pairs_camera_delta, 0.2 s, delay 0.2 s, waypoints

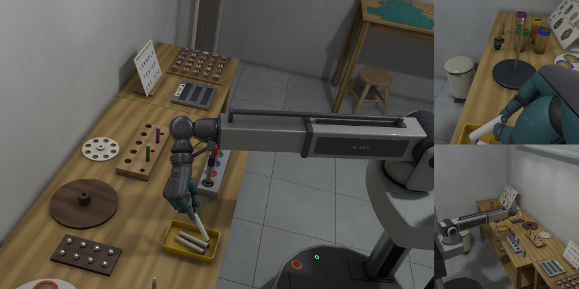R -62 186 1178, 37 85 37, -46 52 -72, 0, tips 16 40 121, 16 61 122, 7 32 71, -8 29 64, -17 31 57. Camera 1021, 13 -77 -62

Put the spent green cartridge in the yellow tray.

position x=+1 y=+5 z=+1 rotation rx=+0.7 ry=-0.8 rz=+1.2 grip=+1 thumb thumb_x=+5 thumb_y=+32 thumb_z=-19 index index_x=+7 index_y=-33 index_z=-15 middle middle_x=+0 middle_y=+0 middle_z=+0 ring ring_x=+0 ring_y=+0 ring_z=-2 little little_x=+1 little_y=+0 little_z=+1
